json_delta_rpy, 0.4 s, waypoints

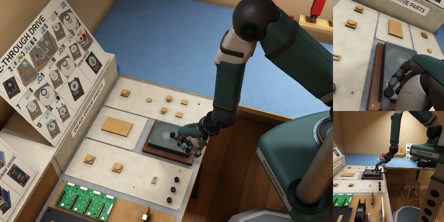R 296 324 42, -25 11 -96, 86 48 -17, 13, tips 17 27 106, 17 67 108, 6 44 73. Base. Camera -340 606 1145, 59 -19 -79, -31 -95 0

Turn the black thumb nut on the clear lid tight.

{"arm": {"position": {"x": 3.2, "y": -3.1, "z": 0.0}, "rotation": {"roll": -14.0, "pitch": -6.7, "yaw": 31.9}, "thumb": {"thumb_x": -0.6, "thumb_y": -0.6, "thumb_z": 0.8}, "index": {"index_x": 0.0, "index_y": -1.0, "index_z": 0.0}, "middle": {"middle_x": 0.0, "middle_y": -0.1, "middle_z": 0.8}}, "base": {"forward": 0.2, "left": 0.0, "turn_left": 0.0}}
